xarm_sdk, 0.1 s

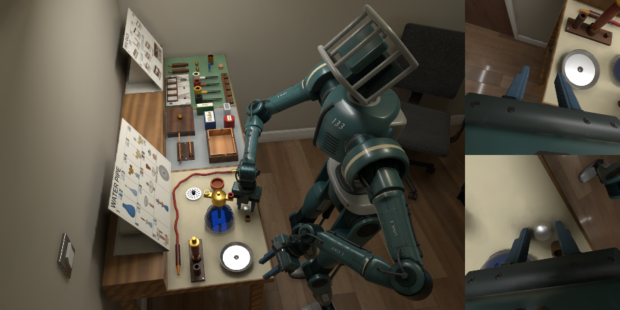R 386 -19 20, 1 0 -100, -92 38 -1, 43. L 378 317 135, 64 4 -77, 6 -100 0, 44. Base. Camera 563 926 1291, -9 -70 -71, -99 13 0
right.set_servo_cartesian([385.7, -19.4, 19.5, -179.6, 0.4, -112.4])
right.set_gripper_position(334)
left.set_servo_cartesian([377.9, 317.1, 134.5, 179.9, -39.9, 3.7])
left.set_gripper_position(338)
base.move(0.0, 0.0, 0.0)

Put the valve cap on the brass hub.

right.set_gripper_position(25)
left.set_servo_cartesian([377.8, 317.2, 134.5, 179.9, -39.8, 3.7])
